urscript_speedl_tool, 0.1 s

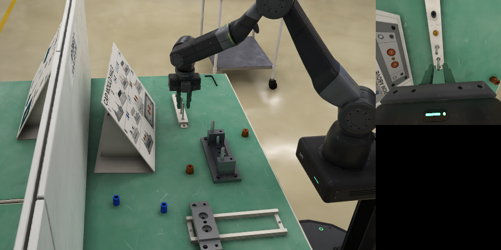R 20 840 1366, 0 100 0, 99 0 15, 24. Base. Camera 917, 2 56 83, 100 -4 0

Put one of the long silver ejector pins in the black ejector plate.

speedl(in_tool([0.000, 0.000, 0.000, 0.00, 0.00, 0.00]), a=5)
rq_move(200)
set_base([0.000, 0.000, 0.00])
